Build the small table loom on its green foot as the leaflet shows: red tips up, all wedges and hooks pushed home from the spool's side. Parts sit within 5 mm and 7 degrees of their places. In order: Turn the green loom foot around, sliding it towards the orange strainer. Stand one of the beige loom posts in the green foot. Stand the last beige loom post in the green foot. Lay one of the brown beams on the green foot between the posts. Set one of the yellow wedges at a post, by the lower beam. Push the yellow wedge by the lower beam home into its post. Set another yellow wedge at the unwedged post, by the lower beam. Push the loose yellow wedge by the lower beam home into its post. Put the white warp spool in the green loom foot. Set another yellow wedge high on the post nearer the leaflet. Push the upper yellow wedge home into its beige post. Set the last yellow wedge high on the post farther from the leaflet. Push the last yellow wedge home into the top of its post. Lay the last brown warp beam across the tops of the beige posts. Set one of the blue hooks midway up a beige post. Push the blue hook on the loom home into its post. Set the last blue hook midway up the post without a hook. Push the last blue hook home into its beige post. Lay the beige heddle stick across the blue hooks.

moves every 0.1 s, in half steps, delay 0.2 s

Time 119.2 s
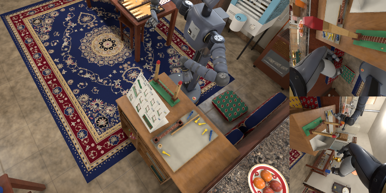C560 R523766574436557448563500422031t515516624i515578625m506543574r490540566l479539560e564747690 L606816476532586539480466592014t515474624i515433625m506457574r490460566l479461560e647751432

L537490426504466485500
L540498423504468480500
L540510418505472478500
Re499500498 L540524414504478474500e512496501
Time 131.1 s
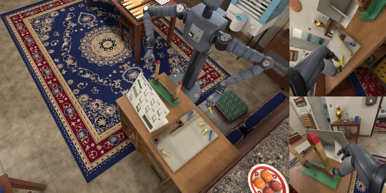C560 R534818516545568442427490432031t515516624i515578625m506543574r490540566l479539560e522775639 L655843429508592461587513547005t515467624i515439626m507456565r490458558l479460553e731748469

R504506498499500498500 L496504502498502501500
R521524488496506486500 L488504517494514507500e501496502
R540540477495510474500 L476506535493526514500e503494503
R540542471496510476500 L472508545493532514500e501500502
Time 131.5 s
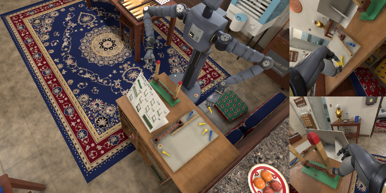C560 R535819515545567441426491433031t515516624i515578625m506543574r490540566l479539560e522775639 L654843429506591460588514546005t515467624i515439626m507456565r490458558l479460553e731748469

R529536467496506486500 L470508546491534515500e496500495
R519528469 L467508548491534515500e486498484
R511520475 L463510550491534515500e477500473
R505512487 L459510551489534514500m500500501e470504467
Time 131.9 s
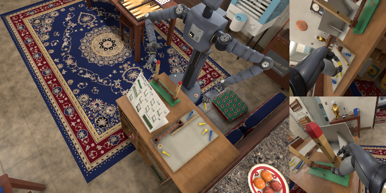C560 R543827509551557436422500437031t515516624i515578625m506543574r490540566l479539560e526788634 L647844439486588455594526522005t515468624i515439626m507456565r490458558l479460553e730748468

L456512553487534515500e465512461
L453512556487534515500e462520460
L452512559488532512500
L449514558485532511500
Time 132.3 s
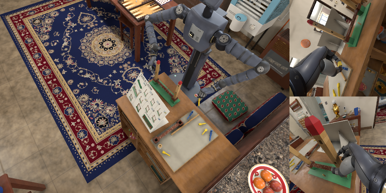C560 R544829506551558436422500437031t515516624i515578625m506543574r490540566l479539560e527791631 L637845450464582454593537495005t515467624i515439626m507456566r490458558l479460553e723750459

L446516560485532511500e463538475
L441516564484532509500e462544480
L437516565484534507500e461544482
L436518566483534506500
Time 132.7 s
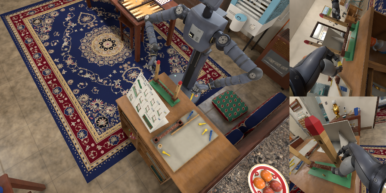C560 R544829506551558436422500437031t515516624i515578625m506543574r490540566l479539560e527791631 L625848464447573457585543468005t515467624i515439626m507456566r490458558l479460553e712758451

L434518567483532506500
L431518571482532504500
L427518572481532502500
L427516572480530500500t500492498e429544488
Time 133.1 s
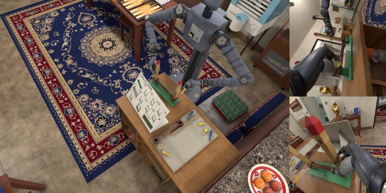C560 R544829506551558436422500437031t515516624i515578625m506543574r490540566l479539560e527791631 L610851479433565463571540443005t515467624i515439626m507456566r490458558l479460553e702769447

L427516572481528497500t500490498i501508498m500499499
L425514571480528494500t501489497i502510497m500499498r500499499l500499499
L425512571481522491500t502488497i502511497r500499498e416536498
L425508571484508490500t502487496i502513496m500500498e398536502
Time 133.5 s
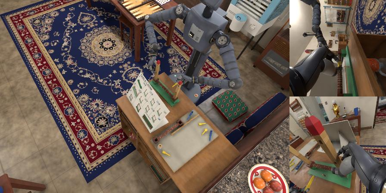C560 R544829506551558436422500437031t515516624i515578625m506543574r490540566l479539560e527791631 L593854496426560469556530423005t514467624i515439626m507456566r490458558l479460553e686781445

L427506572485496487500t502486496i502514496l500499499e382536511
L430500569484490483500e371528521
L433494565483490481500m500500499e369520530
L443488550487492486500i502514495e392506529
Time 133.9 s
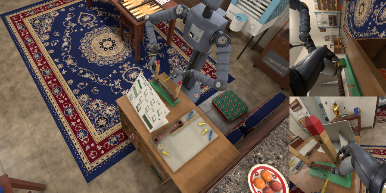C560 R544829506551558436422500437031t515516624i515578625m506543574r490540566l479539560e527791631 L576855511430562464555515418004t515466624i516439626m507455564r490457557l478458552e663790447

L454484529494496492500
L464488507498498496500t501490497i501510497
L474496490t501494498i500506498
L483500488m500500501r500500501l501501501
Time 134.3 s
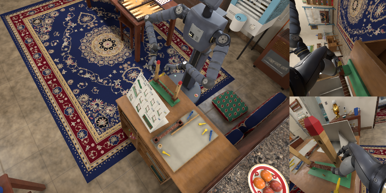C560 R544829506551558436422500437031t515516624i515578625m506543574r490540566l479539560e527791631 L564852520437565456560503420004t515467624i516439626m507455563r490457556l478458551e640793453

L495502494500500500500t501493498i501507498m499500502
L500502500r500501502
hold
hold
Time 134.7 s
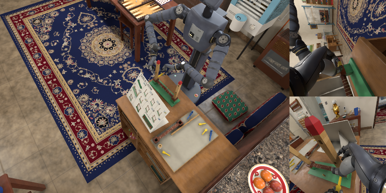C560 R544829506551558436422500437031t515516624i515578625m506543574r490540566l479539560e527791631 L561852518438565456560503420005t515467624i515438626m506455564r490457557l478459552e638791453

hold
Lm500500501l500500501
hold
L501502502
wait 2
Rt500503500i500498500 L498500496497502499500
R500500500t500506500i500495500 L498500495497506499500
L498500496
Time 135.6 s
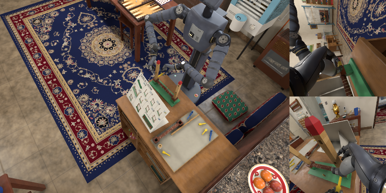C560 R544829506551558436422500437031t515516624i515578625m506543574r490540566l479539560e527791631 L561852519438565456560503420005t515467624i515438626m506456565r490458559l478459553e638791453

Rt500504500i500496500
Rt500504500i500496500
hold
Rt499503500i499496500
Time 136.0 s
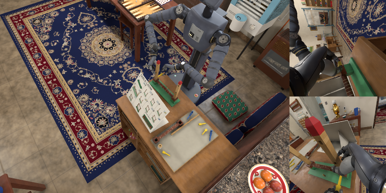C560 R544828506551558436422500437023t515521624i516574625m506543574r490540566l479539560e527791631 L561851518437565457558502418005t515467624i515438626m506456565r490458559l478459553e638790452

Rt499504500i499496500
Rt500504500
Rt500504500i500495500
Rt500504500i500495500
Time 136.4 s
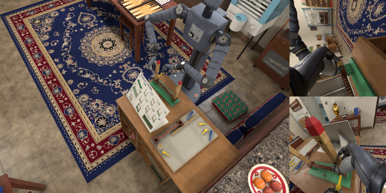C560 R544828506551558436422500437017t515525624i515570625m506543574r490540566l479539560e527791631 L561851518437564457558502418005t515467624i515438626m506456565r490458559l478459553e638790452

R500504500t500504500i500495500
R500508500t500504500i500495500
R500512500t500504500i500495500
R502510499t500500499i500499500
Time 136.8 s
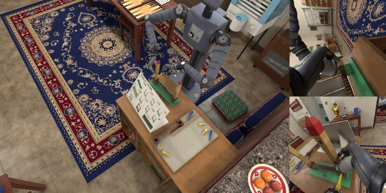C560 R544829506551558436422500437010t515530624i515565625m506543574r490540566l479539560e527791631 L561851518437564457558502418005t515467624i515438626m506456565r490458559l478459553e638790452

Rt501515495i503484494m500500499r500500498l500500499
Rt503531487i506469486m500500497r500500497l500500497
R500504500t503533486i506468485
Rt502525491i504477491m500500497r500500497l501500497 L499502498
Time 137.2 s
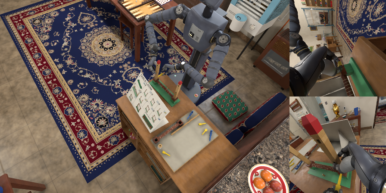C560 R544830506551558436422499437008t516531624i515563626m506543574r490540566l479539559e527792631 L561851518437564457558502418005t515467624i515438626m506456565r490458559l478459553e638790452

Rt501521492i503480492m500500497r500500497l501501497 L492502493
Rt501519493m500500497 L485504487
Rt501523492i503477491m500500497r500500497l500500498 L484504485
Rt502527489i505473488m500500497r500500497l500500498 L485502487
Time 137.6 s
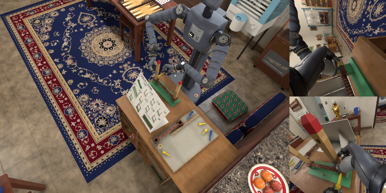C560 R544830506551558436422500437007t516532624i517563625m506544570r490540562l479539556e527792631 L560851517437564457558502418005t515467624i515438626m506456565r490458559l478459553e638790452

Rt503531487i506470486m500500497l500500498
R500502500499500498500t501526489i503473488m500500497r500501497l500501498 L497502497t501492498
Rt502530487i505470486m500500497 Lt501493498
Rt503534484i507466483m500501498l500501499
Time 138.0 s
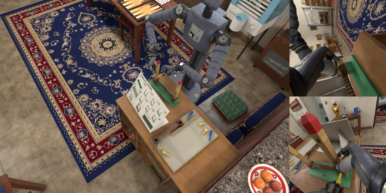C560 R544830506551558436422500437006t516532624i517563625m506544566r490540559l479540553e527792631 L558851515437565457558502418005t515467624i515438626m506456565r490458559l478459553e637788451

Rt502527489i505472488m500501498r500501499l500501499
Rt501520493i504479492m500501498l500501499
Rt502526489i505473488r500501499 Lt500495499i500505499
R500504500t502530487i505469485r499502499 L500502500t500498500i500502500
R502508499t503534484i506466482 L501502502t500501500i500499500
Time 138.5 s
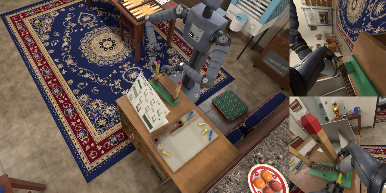C560 R544830506552557436422500437007t516532624i517563625m506545562r490541556l478542551e527792631 L558851515437564457558502418005t515467624i515438626m506456565r490458559l478459553e637788451

R500510500t504537481i508463479m500500501 Lt500502500i500498500
R500512500t504539480i508461478 L503504503t500503500i500497500
R500514500 L520504515t500504500i499496500e498502501
R500514500 L535504524m500500501r500500501l500500501e503508503
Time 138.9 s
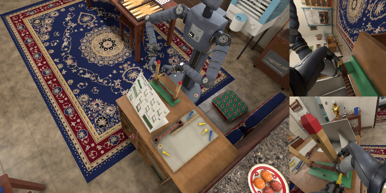C560 R544830506552557436422500437006t516532624i516562625m506545562r490543556l478542551e527792631 L558851515437564457558502418008t515469624i515436626m506455565r490458559l478459553e637789451

L533502505i500498499m500502503r500502503l501502503e519502494
L524502480i500500499m500501504r500502504e528490485
L509504476l500500502e518486486
R500514500 L494504483m500500502r500500502l500500502e503488492
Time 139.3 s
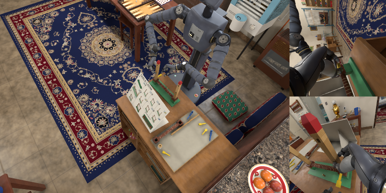C560 R544830506552556436422499437006t517533624i516563625m506545563r490543556l478542551e527792631 L564851517437564457558502419012t515472624i515433626m506457567r490459561l478460555e640790451

R504514505 L488504488m500500502r500500502
R508514507 L489504490m500500502r500500502l500500502
R510514508 L488504488m500500502r500500502l500500502
R510514507t502536481 L484504483m500500502r500500502
